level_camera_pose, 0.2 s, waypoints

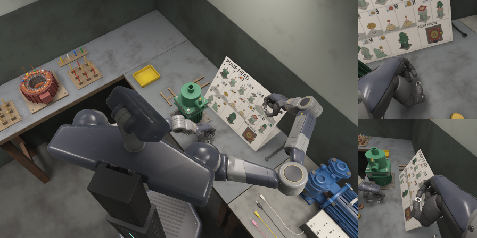R 341 1149 729, -43 90 -5, -11 0 99, 3, tips 18 34 106, 18 57 108, 6 45 63, -10 43 56, -22 41 51. L 110 1430 731, 30 90 -32, -72 -1 -70, 13, tips 17 -27 106, 18 -66 108, 6 -44 74, -10 -40 66, -21 -39 60. Base. Camera 1466, -3 86 52, 100 3 0
R585787432457590495489500599003t500500500i500500500m500500500r500500500l500500500 L528857433530590468428499430013t500500500i500500500m500500500r500500500l500500500 B500500500

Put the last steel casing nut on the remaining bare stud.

R585787432457590495489500599000t500508495i502489493m500499501l501499501 L528862434531590468429500430013t501500500m500500499 B500499501
